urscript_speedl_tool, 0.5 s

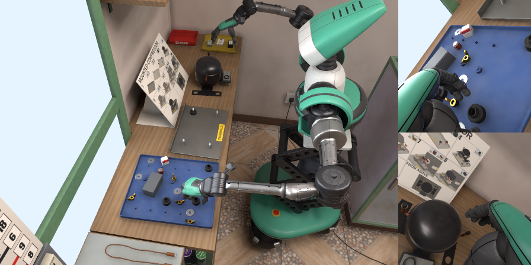R 130 806 1392, 0 100 0, -97 1 26, 96, tips 15 -12 123, 21 106 124, 4 106 125, -13 107 122, -28 104 102. L -10 1002 609, -1 100 0, 80 0 -61, 50, tips 15 -14 124, 24 -79 125, 7 -79 125, -10 -40 66, -21 -39 60. Base. Camera 1848, 0 73 69, 100 0 0

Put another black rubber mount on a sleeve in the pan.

speedl(in_tool([0.000, 0.000, 0.000, 0.00, 0.00, 0.00]), a=5) # right
rq_move(0) # right
set_thumb([0.000, 0.000, 0.000]) # right
set_index([0.000, 0.000, 0.000]) # right
set_middle([0.000, 0.000, 0.000]) # right
set_ring([0.000, 0.000, 0.000]) # right
set_little([0.000, 0.000, 0.000]) # right
speedl(in_tool([0.000, 0.000, 0.048, 0.00, 0.00, 0.00]), a=5) # left
rq_move(163) # left
set_thumb([0.000, -0.013, 0.000]) # left
set_index([0.000, 0.017, 0.000]) # left
set_middle([0.000, 0.017, 0.000]) # left
set_ring([0.000, 0.000, 0.000]) # left
set_little([0.000, 0.000, 0.000]) # left
set_base([0.000, 0.000, 0.000])
